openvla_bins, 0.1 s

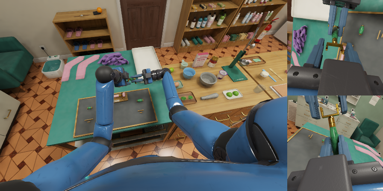R -71 -106 759, -97 19 -12, -19 -98 -1, 17. L -98 -99 693, 26 -6 96, 18 98 2, 48. Base. Camera 839, 0 -55 -83

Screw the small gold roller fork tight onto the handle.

128 128 128 128 128 128 0 120 128 121 130 125 126 131 128 128 128
